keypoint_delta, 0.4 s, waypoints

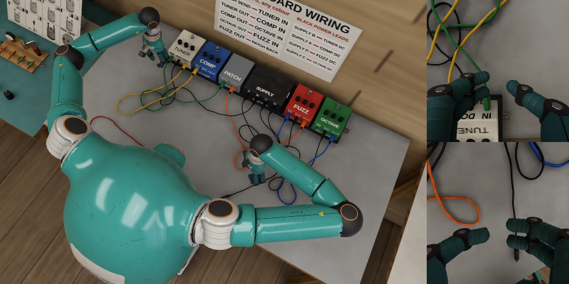R 181 1188 411, 0 100 0, 36 0 -93, 19, tips 0 -19 129, 12 18 130, -12 18 131. L -180 1168 867, -1 100 1, -84 -1 55, 22, tips 0 20 145, 12 -19 147, -12 -19 147. Base. Camera 2087, 4 91 40, 100 -4 0

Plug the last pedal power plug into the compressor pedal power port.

R500500500499500504502500496t500500500i500500500m500500500 L500500500496500502504500497t500501500i500500500m500500500 B466513500
